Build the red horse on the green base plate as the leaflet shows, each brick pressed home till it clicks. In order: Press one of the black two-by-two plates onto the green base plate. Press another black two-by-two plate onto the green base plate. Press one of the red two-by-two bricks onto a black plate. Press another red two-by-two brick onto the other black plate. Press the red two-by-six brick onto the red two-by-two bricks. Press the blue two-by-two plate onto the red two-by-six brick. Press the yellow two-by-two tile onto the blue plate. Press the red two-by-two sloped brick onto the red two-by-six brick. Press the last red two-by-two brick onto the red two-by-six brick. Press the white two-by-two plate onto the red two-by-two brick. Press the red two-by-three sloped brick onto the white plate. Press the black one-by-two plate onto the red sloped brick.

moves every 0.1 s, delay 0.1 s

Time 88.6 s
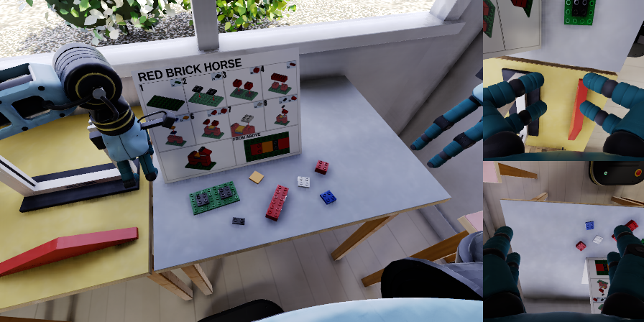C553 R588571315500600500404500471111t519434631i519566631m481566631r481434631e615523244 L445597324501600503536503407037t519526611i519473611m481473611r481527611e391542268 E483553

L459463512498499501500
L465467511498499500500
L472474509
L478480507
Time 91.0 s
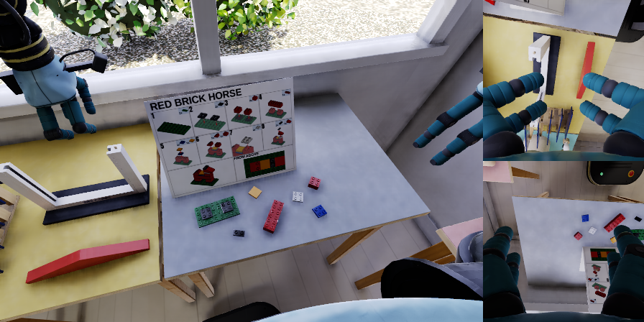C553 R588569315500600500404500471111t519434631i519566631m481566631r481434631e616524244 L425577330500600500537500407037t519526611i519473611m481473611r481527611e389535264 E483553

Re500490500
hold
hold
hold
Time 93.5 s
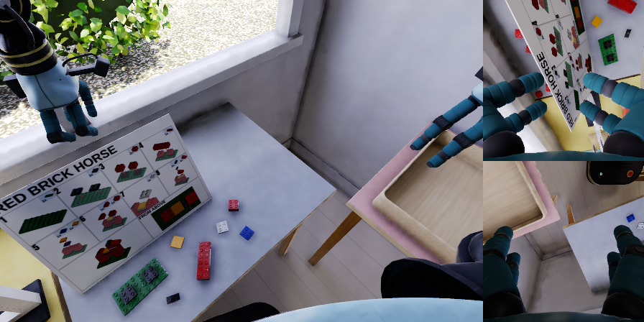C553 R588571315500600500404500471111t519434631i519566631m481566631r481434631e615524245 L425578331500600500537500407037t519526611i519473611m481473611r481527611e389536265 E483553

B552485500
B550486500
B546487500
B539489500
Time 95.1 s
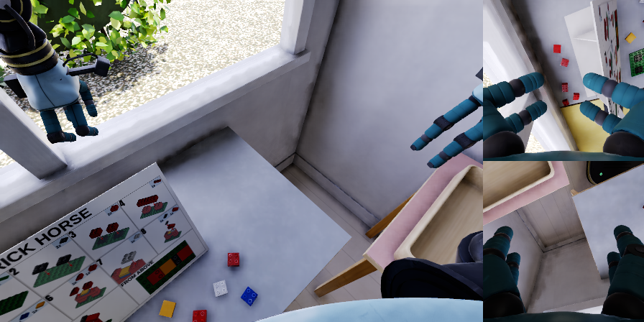C553 R589571315500600500404500471111t519434631i519566631m481566631r481434631e615523243 L425579330500600500537500407037t519526611i519473611m481473611r481527611e389536264 E483553

E532504
E565508
E599512
E625515
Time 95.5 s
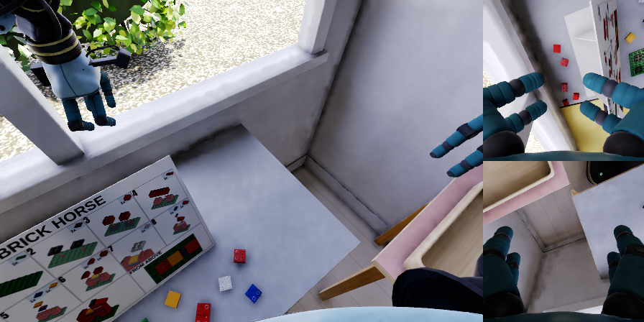C554 R597571305500600500402500482111t519434631i519566631m481566631r481434631e616523231 L436578338500600500526500404037t519526611i519473611m481473611r481527611e393535276 E489554

E638517
E636517
E620515
E592511
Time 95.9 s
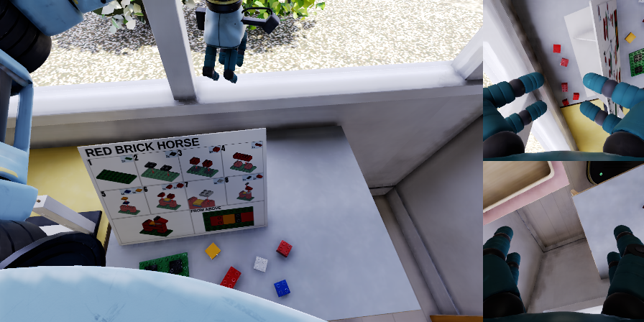C558 R619570243500600500407500537111t519434631i519566631m481566631r481434631e596522170 L501577356500600500471500404037t519526611i519473611m481473611r481527611e431534327 E521558

E556507
hold
hold
hold
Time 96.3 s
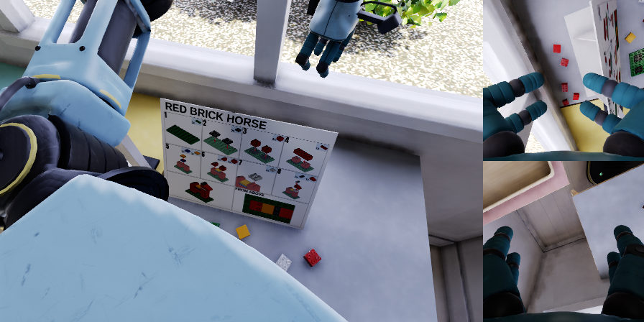C560 R616569205500600500423500564111t519434631i519566631m481566631r481434631e571522143 L538577350500600500443500418037t519526611i519473611m481473611r481527611e463534344 E539560

hold
hold
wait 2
Le499488497
Le499477494
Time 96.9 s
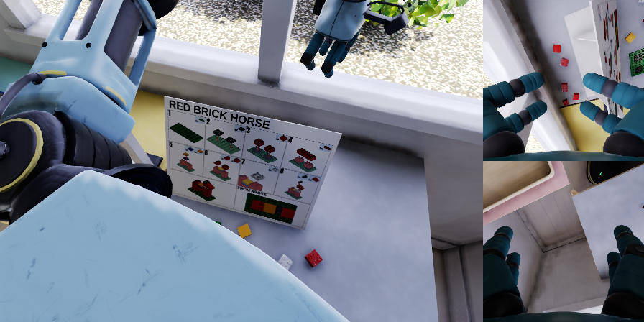C560 R615569204500600500424500565111t519434631i519566631m481566631r481434631e570522143 L539577350500600500442500418037t519526611i519473611m481473611r481527611e464534344 E540560

Le499469491
Le500467489
Le502467487
Le503467485
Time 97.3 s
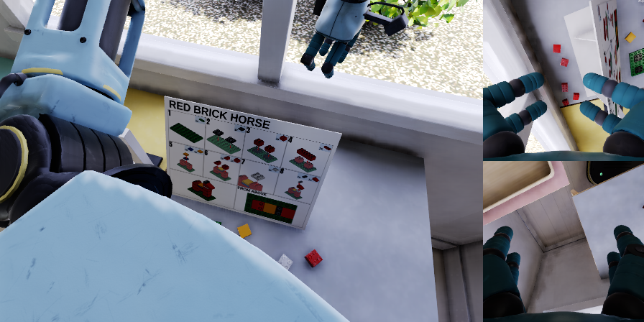C560 R615569204500600500424500565111t519434631i519566631m481566631r481434631e570522143 L540577350500600500442500419037t519526611i519473611m481473611r481527611e463525341 E540560

Le504474487
hold
hold
hold
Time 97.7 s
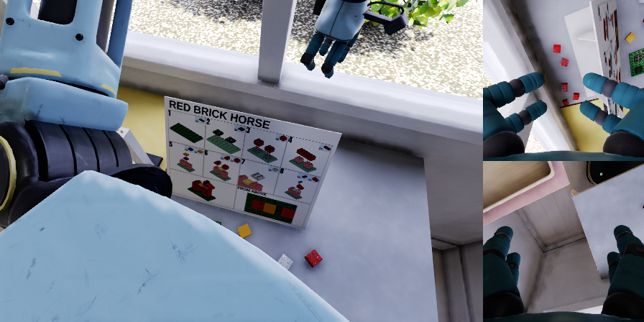C560 R615569204500600500424500565111t519434631i519566631m481566631r481434631e570522143 L539577350500600500442500418037t519526611i519473611m481473611r481527611e464515337 E540560

hold
L494513507500504500500
L489527514500509500500
L484541520500514500500
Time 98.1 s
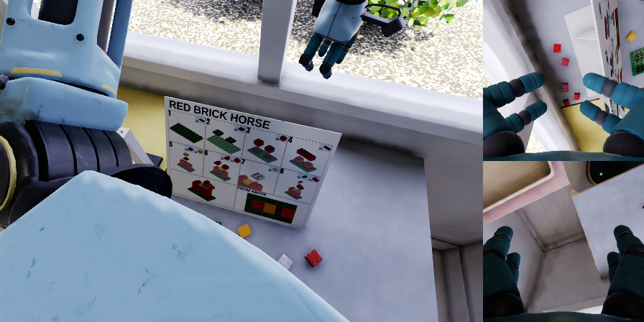C560 R615569204500600500424500565111t519434631i519566631m481566631r481434631e570522143 L539579351500600500440500420037t519526611i519473611m481473611r481527611e464516337 E540560

L481549522500517500500
L479554522500517499500e487530513
L479555519500515499500e487531512
L479556515e488533511
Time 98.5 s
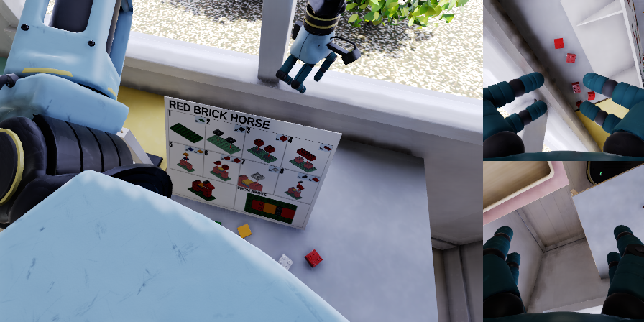C560 R615569204500600500424500565111t519434631i519566631m481566631r481434631e570522143 L533597359500600499426499433037t519526611i519473611m481473611r481527611e460524341 E540560

L480557512501504500500e489533509
L480558509
L480559505
L481559502
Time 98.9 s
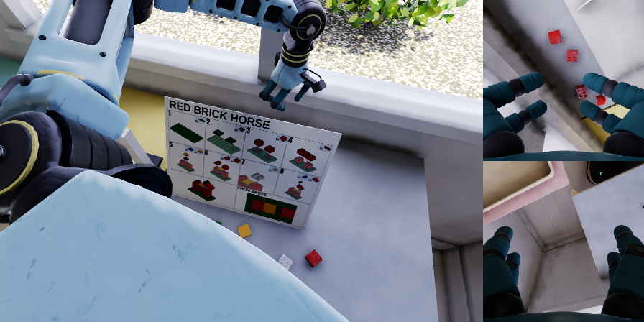C560 R615569204500600500424500565111t519434631i519566631m481566631r481434631e570522143 L526617363500600500422499438037t519527611i519473611m481473611r481527611e457536345 E540560

L481560499e495530503
L482559498e496530502
L482558499
L483552503
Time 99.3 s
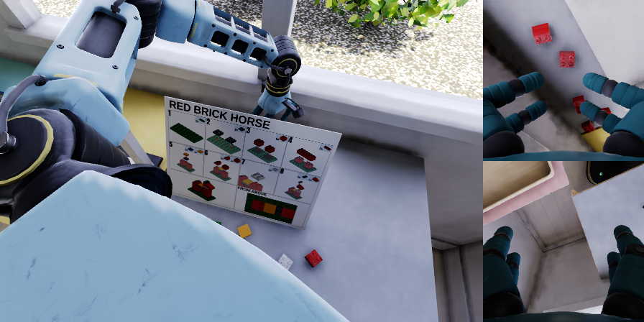C560 R615569204500600500424500565111t519434631i519566631m481566631r481434631e570522143 L520639363499600500422499438037t519527611i519473611m481473611r481527611e455546346 E540560

L485545507
L490535509
L494527509
L498516506
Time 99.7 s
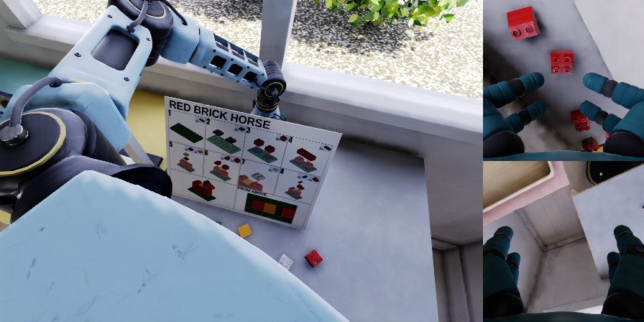C560 R615569204500600500424500565111t519434631i519566631m481566631r481434631e570522143 L516654365499600500422499437037t519527611i519473611m481473611r481527611e456554346 E540560

hold
hold
L499499500
hold
L499500500
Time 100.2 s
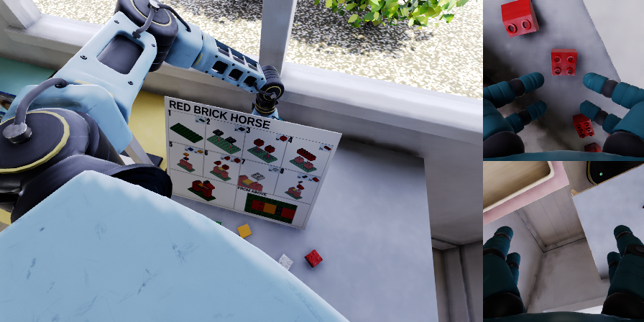C560 R615569204500600500424500565111t519434631i519566631m481566631r481434631e570522143 L515657367500600500422500437037t519527611i519473611m481473611r481527611e457556346 E540560

L499506500500501500500
L499512499
L499516498
L499516498
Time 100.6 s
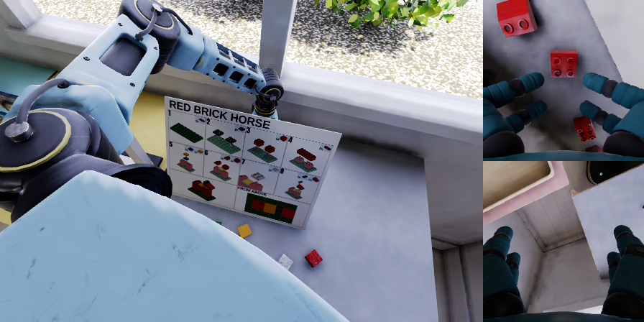C560 R615569204500600500424500565111t519434631i519566631m481566631r481434631e570522143 L515660367500600500421500438037t519527611i519473611m481473611r481527611e458558345 E540560

L499514499
L499511499
L500506500
hold
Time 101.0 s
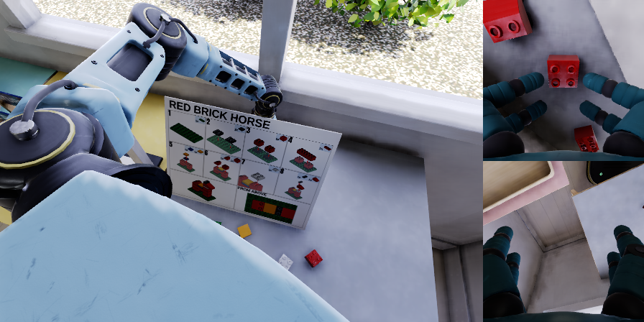C560 R615569204500600500424500565111t519434631i519566631m481566631r481434631e570522143 L515665366500600500422500438037t519527611i519473611m481473611r481527611e460561345 E540560

L499500500
hold
hold
Lt500490498i500510498m500510498r500490498
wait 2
Lt500494499i500506499m500506499r500494499
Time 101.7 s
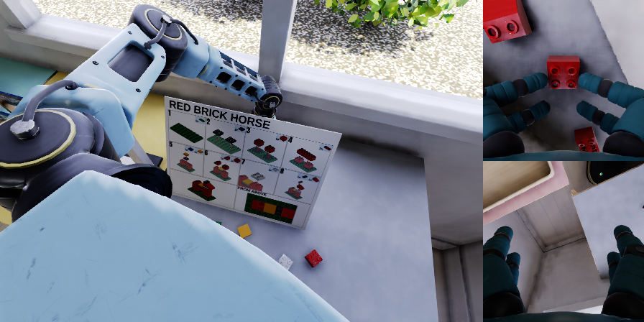C560 R615569204500600500424500565111t519434631i519566631m481566631r481434631e570522143 L515665367500600500422500438024t519520610i519479610m481479610r481521610e460561345 E540560

Lt500499499i500501499m500501499r500499499
Lt500495497i500508495m500506496r500493496
Lt500491493i500515489m500512491r500488491
Lt500488491i500519485m500515488r500485488
